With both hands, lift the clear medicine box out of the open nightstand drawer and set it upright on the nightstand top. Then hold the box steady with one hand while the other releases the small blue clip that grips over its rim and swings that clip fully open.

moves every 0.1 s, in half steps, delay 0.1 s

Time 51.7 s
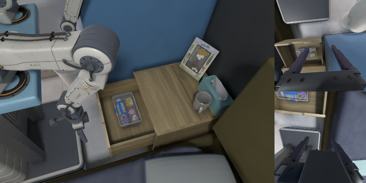C556 R443707339500600500529500404080e477578334 L423701439500600500470500596080e447568442

hold
R508492503500496500500 L510488496500494500500
R522480507500490500500 L525470488500482500500
R541462511500482500500 L546446479500468500500
R556446516500474500500 L563424471500456500496
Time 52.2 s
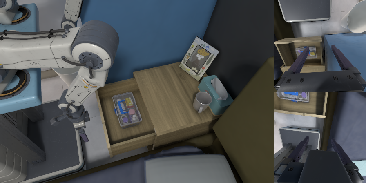C556 R444705339500600500532500405080e476576335 L425699438500600500466500594080e446566441

R567436520500468500500 L578406466500446500500
R574428524500464500500 L586396461500440500500
R578424526500462500500 L589392461500436500500
R581418531500458500500 L592390464500434500496
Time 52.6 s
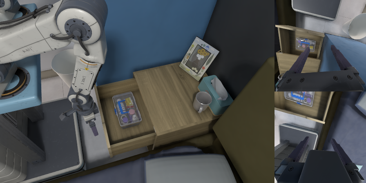C556 R453697342500600500546500411080e471562341 L436687434500600500444500583076e436549434

R582412539500450500500 L592390472499432496500
R584404547500442500500 L591390481496428490500
R584398556501434499500 L588396492495428486500
R580394563502430496500 L583404505492428483496
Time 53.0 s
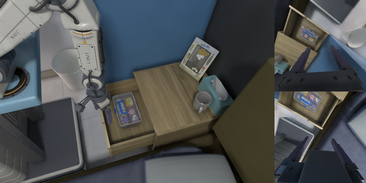C556 R468681349500600500570500429080e461546348 L452667429503600500415503552072e424537431

R574392571505426490500 L576414517492432483500
R571392579508422485497 L565424529492434483500
R567392585512418481500 L559430538494438484500
R565392587514416476500 L555436545495438486497
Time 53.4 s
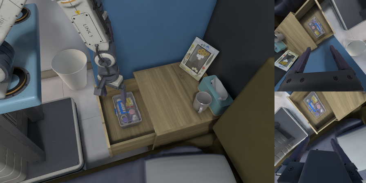C556 R479666358504600502591497458077e449535353 L463655431511599499403511522068e415530433

R560394589515418475500 L550442549495442488500
R558398586514420476500 L548446549493444490500
R549410577512428481500 L541452544495450491500
R540426564508440485500 L533460535496460493500
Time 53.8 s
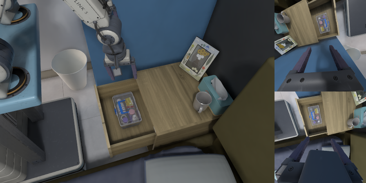C556 R490648373514598514599485505077e438528354 L472644439519598500403519485065e411528436

R527448543506458489500 L523472525497472497500
R515470525 L512486513499484499500
hold
L501498501
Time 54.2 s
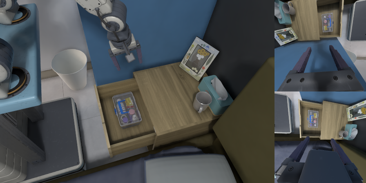C556 R494640380515597521594479527077e434526354 L475640443521598502407520470065e410527437

hold
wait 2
R500502500 L500502500
R500510500e501510501 L500510500e500510500
R500520500e501522501 L500520500e500520500
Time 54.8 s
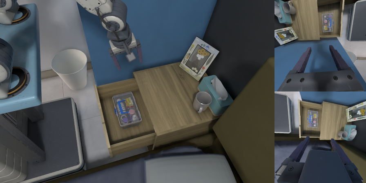C556 R494639380516597521594479527077e434526354 L476640443521598502407521470065e409527437

R500534500e500534500 L500532500e499534501
R500544500e500546500 L500544500e497544500
R500556500e503554500 L500554500e500554500
R500566500e507560502 L500566500e506560500
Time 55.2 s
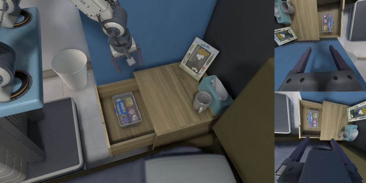C556 R494645380515597521594479527077e434530355 L476646443521598502407521470065e410531437

R500566500e507560502 L500566500e506560500
R500564500e507560502 L500566500e506560500
R500560500e504558502 L500562500e503558500
R500556500e500556500 L499558501e500556500
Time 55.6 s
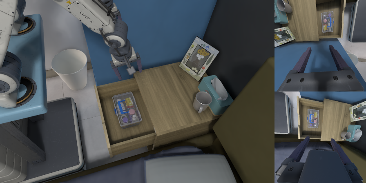C556 R494655380515597521594479527077e435540355 L476656443521598502407521470065e411541437

R500556500e500556500 L499556501e500556500
R500554500e500556500 L500554500e497554500
R500556500e500556500 L500556500e500556500
R500554500e500556500 L500554500e499556499
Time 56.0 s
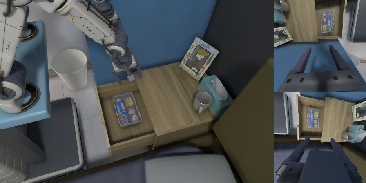C556 R494664380515597521594479527077e435549355 L476665443521598502407521470065e411549437

R500554500e497556500 L500554500e497556500
R500554500e497558500 L500554500e497556500
R500558500e500558500 L500558500e500558500
R500560500e501558501 L500560500e500558500
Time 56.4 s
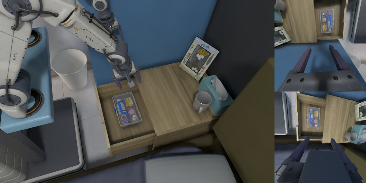C556 R494673380515597521594479527077e435557355 L476674443521598502407521470065e411558437

R500556500e500558500 L499556499e500556500
R500556500e500556500 L499556499e500556500
R500554500e500556500 L500554500e500556500
R500554500e500556500 L500554500e500556500
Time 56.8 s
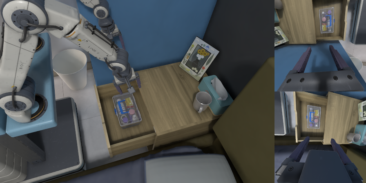C556 R494682380515597521594479527077e435567355 L475683443521598502407521470065e411567437

R500556500e500556500 L500556500e500556500
R500556500e500556500 L500556500e500556500
R500556500e500556500 L500556500e500556500
R500556500e500556500 L500556500e500556500
